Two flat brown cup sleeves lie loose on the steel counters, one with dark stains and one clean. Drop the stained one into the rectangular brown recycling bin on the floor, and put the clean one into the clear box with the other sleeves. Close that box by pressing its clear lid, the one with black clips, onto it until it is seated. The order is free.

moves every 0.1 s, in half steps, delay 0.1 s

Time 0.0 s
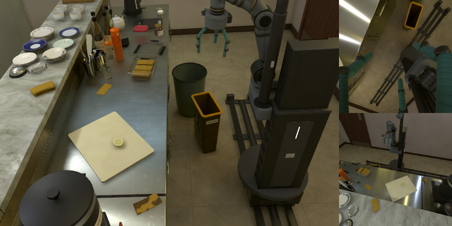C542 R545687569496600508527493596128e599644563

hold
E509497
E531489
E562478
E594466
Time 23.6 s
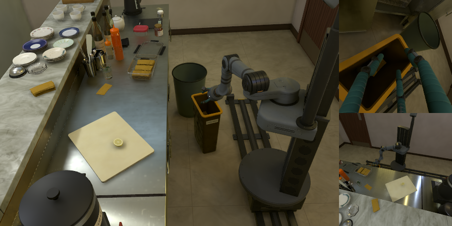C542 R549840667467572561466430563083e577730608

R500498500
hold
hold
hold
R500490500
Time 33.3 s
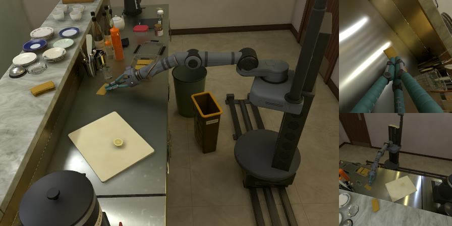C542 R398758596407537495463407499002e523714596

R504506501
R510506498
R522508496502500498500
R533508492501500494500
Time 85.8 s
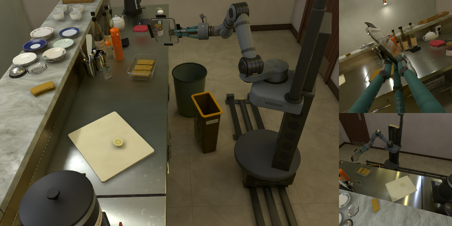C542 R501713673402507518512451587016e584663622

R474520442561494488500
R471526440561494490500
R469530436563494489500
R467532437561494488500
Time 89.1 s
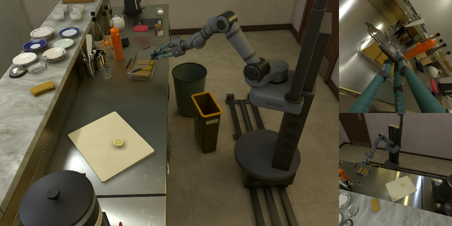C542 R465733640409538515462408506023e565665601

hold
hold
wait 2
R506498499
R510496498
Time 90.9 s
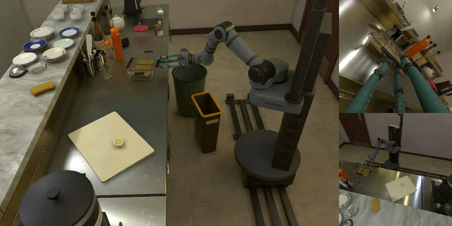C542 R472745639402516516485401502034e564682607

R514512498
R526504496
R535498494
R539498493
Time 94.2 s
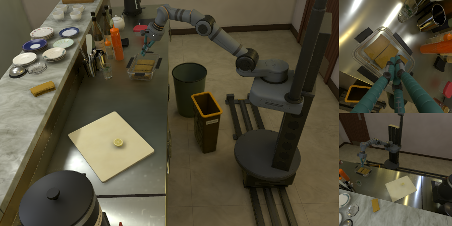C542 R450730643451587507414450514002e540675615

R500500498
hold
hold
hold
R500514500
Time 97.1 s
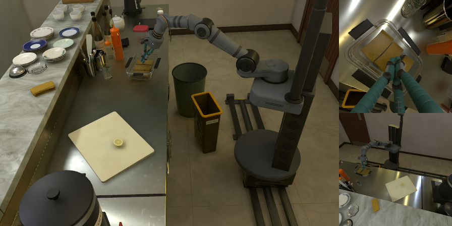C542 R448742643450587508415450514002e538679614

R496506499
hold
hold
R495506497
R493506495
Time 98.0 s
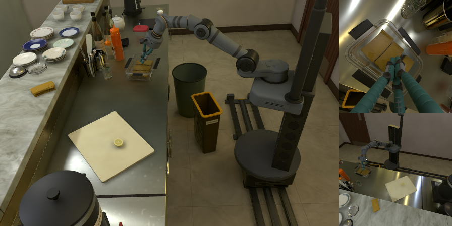C542 R447742643450586508415450514002e538679613

R500496498
R502484498500500500534
R508466499501494504500
R518454497499488508500
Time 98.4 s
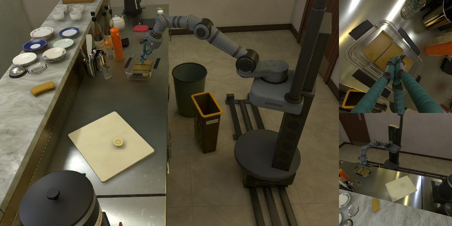C542 R447740642450586508415449513004e539677613

R526460496496476515500
R531468491495464519500e552460509
R537474492496458525500e553468515
R540476487495456527500
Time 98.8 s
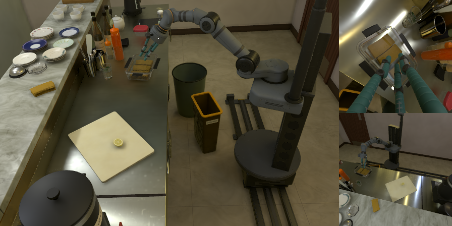C542 R453731641439579494421439497035e550668615

R541478489495458527500
R541482491495462529500
R545494488496476533500
R547506488494494534500
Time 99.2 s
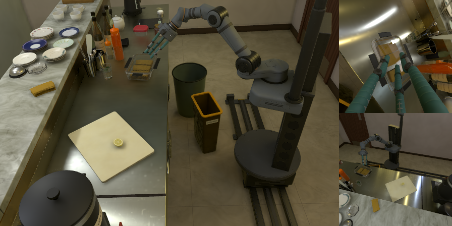C542 R462727639427563473440423479036e559664619

R549516490492514536500
R550526496490530538500
R550534497492534536500
R547536500492534534500
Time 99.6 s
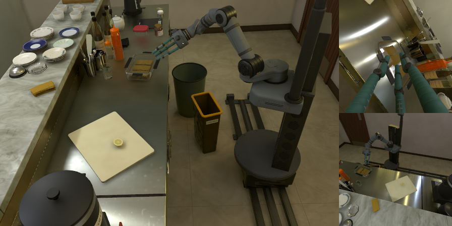C542 R474731637409538482463408491036e569666613

R531540505494532534500
R515544507498530533500
R499546508501528530500
R493546507502524526500e478590492
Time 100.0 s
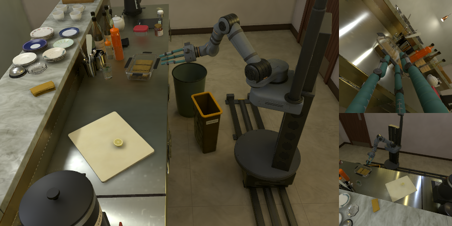C542 R480740637401513504487401501036e568680613

R495536505501518520500
R498520502502512512500
R498510502501506506500
hold
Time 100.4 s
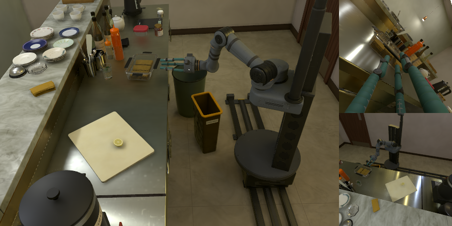C542 R479747638401500516500400500036e565692611

hold
hold
hold
hold
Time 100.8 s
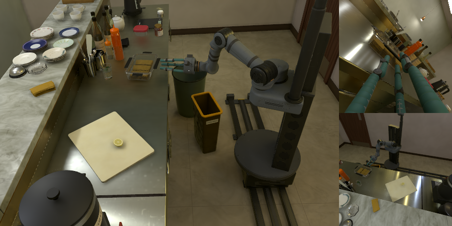C542 R479747638401500516500400500036e565692611

R494500499500500498500
R486500500
R478502502499500496500
R472502505499500494500
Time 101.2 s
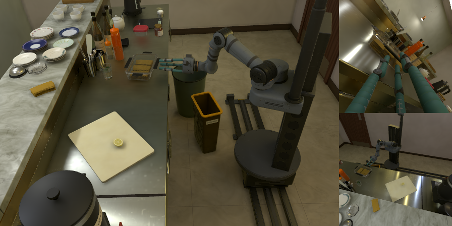C542 R476748638401502516498400500036e563691611

R472500505
R478500504
R486502500
R492500501500500500464
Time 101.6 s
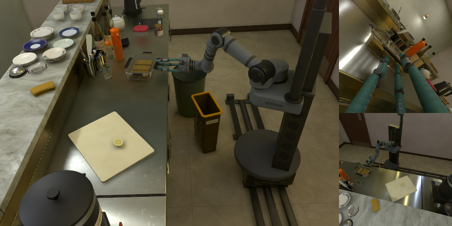C542 R471748639401503516497400501036e560691610

R496498501
hold
R500498500
R500498500
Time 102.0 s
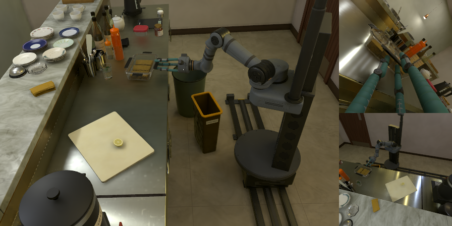C542 R470748639401503516497400501029e560691610

R500498500
R500498500
hold
hold
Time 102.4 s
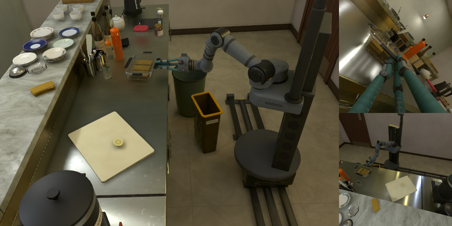C542 R470747639401503516497400501014e560690610

hold
R500494500
R500490500
R498490500
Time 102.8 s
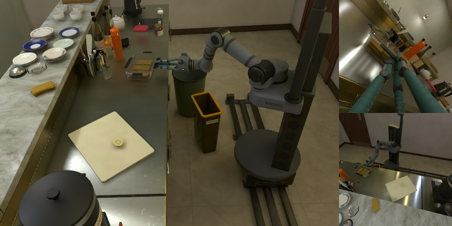C542 R470746639401503516497400501014e560690610

R496492501
R492496501
R490498502500498500500
R490500502
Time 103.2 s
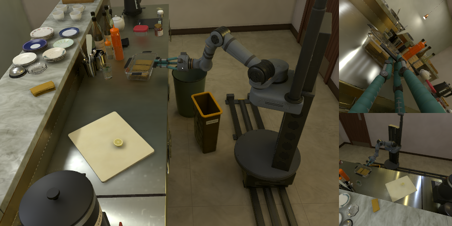C542 R469745639401503515497400501014e560689610

R492500501
R496500501502500500500
hold
hold
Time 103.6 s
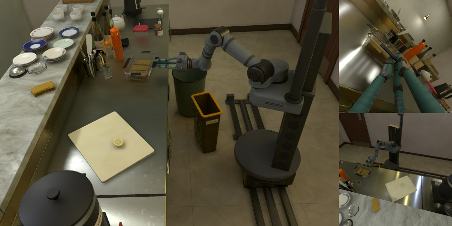C542 R468745640401503515497400501014e559689610

R500498502496500501500
R502494502492500501500
R502490502486500502500
R502488502482500503500
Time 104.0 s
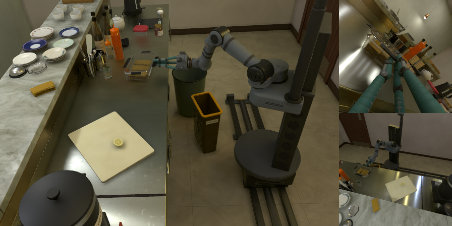C542 R468744640401503514498400507014e559688611

R502488500480500503500
R502486502480500503500
R501484504480500503500
R499484504480498503500
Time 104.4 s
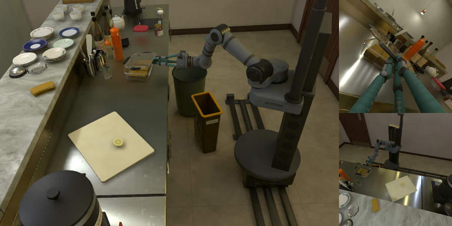C542 R469741640401503514500402521014e560685611

R498486502484498503500
R496488503488500502500
R496494503492500501500
R494498501
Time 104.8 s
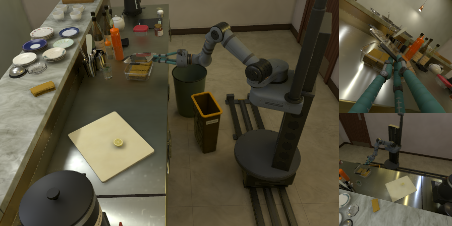C542 R468739641401503514501405530014e560683612

R494498501
R496500501
R498500500
hold
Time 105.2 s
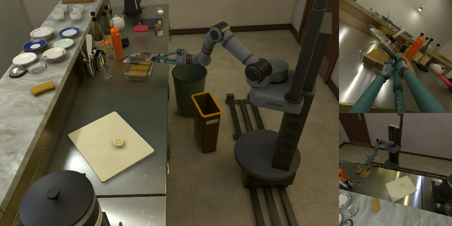C542 R467739641401503513501405531014e559684612

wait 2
R500504500502500500500
R500508498508500499500
R499512496514500498500
R499516496518500499500
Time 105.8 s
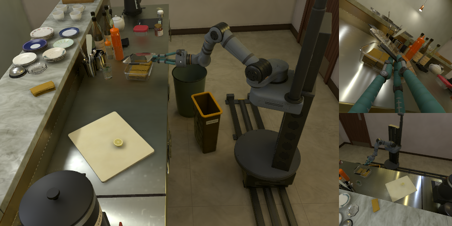C542 R467740641401503514500404526014e559685611

R499518496518500499500
R499518496516500497500
R500514498516500497500
R502514498514500498500
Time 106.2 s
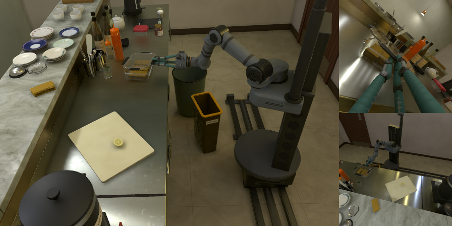C542 R467743640401503514499401513014e558688611

R500512498512500498500
R500510498510500498500
R500510500508500499500
R500510500506500499500
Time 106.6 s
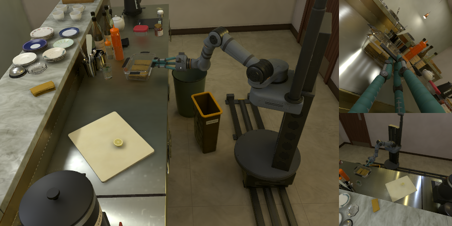C542 R467746640401503514497400504014e558691611

R500508500504500499500
R500508500
R500506500
R500504500502500500500
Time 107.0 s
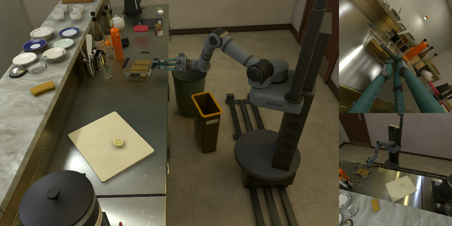C542 R467748640401503514497400501014e558692611

hold
hold
R500502500
R500500500
R498500500
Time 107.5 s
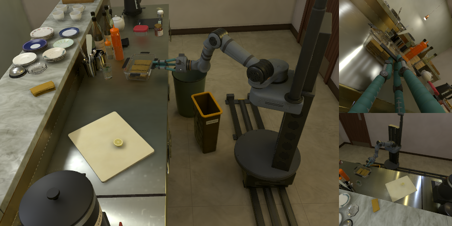C542 R467748640401503514497400501014e558692611

R496502501
R496504501
R498506502
hold
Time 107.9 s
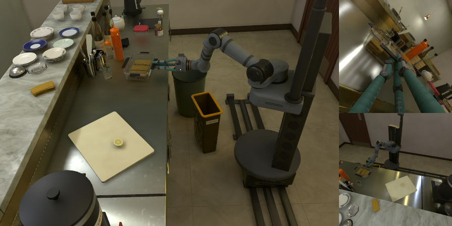C542 R466749640401503514497400501014e557693612

R500502500
hold
hold
R500502500502502498522
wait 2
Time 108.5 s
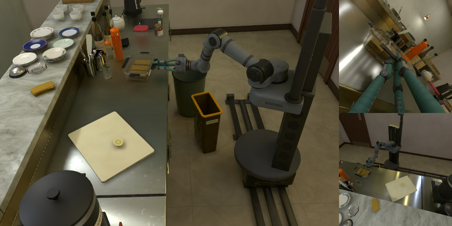C542 R466749640401504515497400501016e557693611

hold
hold
hold
hold
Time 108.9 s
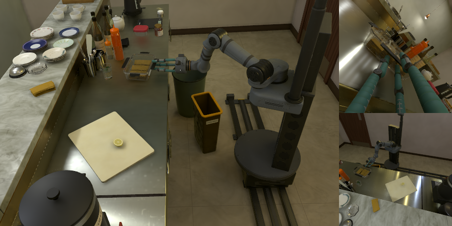C542 R466749640401504515496400500036e557692611

hold
R506500499
R514500498
R526498496500498500500
R537496494500496498500
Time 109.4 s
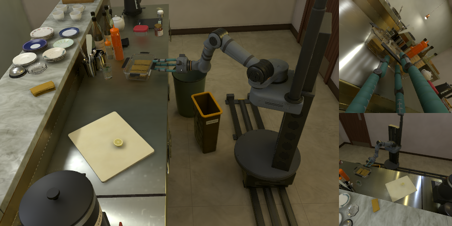C542 R469749639401504514496400500036e559692611

R537480492498490490500
R529456493499482480500
R513444494499472470464
R493442493502464463500
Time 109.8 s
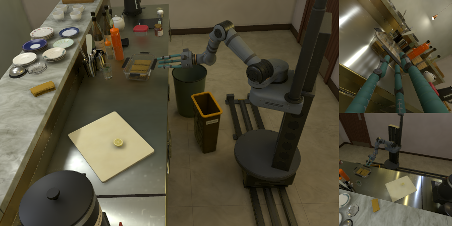C542 R475740637402517501483402500036e566676613

R471448499505462459500
R454456504509460458500
R445462509511462460500
R443468510510466462500
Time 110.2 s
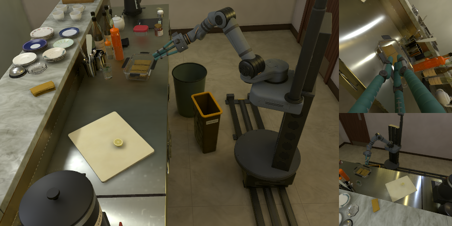C542 R466730638415547476455412485007e562665618

R447478509508482462500
R451496512506506464500
R453510508504526467500
R453520508503540469500
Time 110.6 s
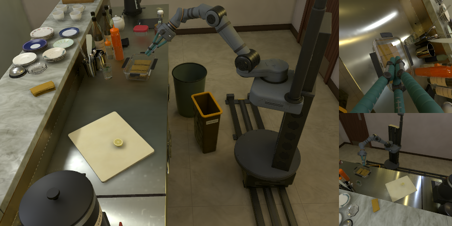C542 R455728641432570478432429482002e552667622

R455526508503548471500
R457526507505550471500
R461528507506544475500
R469538507505534481500
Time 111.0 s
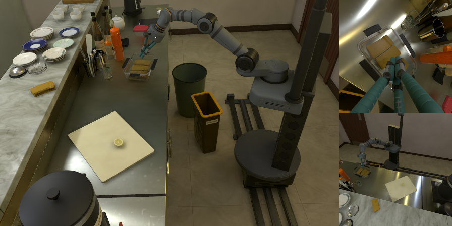C542 R445734643446584502416446506002e539677618

R479542506502522489500
R488536502
R496526501
R500516500
